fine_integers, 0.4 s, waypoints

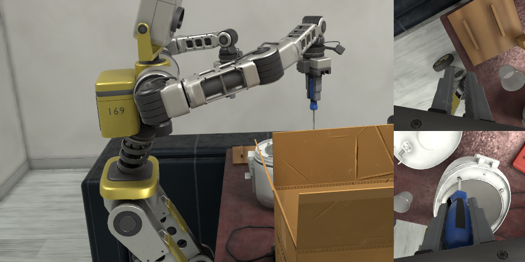R 514 29 323, 0 -2 -100, 38 -93 2, 24. L 290 391 243, -1 0 -100, 69 -73 0, 15. Base. Camera 128 -1618 817, 1 94 -33, 100 -4 -7
51445,2858,32343,30612,5970,-22,2393,28994,39073,24287,-29169,-11632,102,1451,0,0,0

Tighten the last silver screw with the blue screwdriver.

51400,2139,31641,31370,-3703,26,0,29038,39007,24285,-29170,-11627,111,1451,-3,2,-1
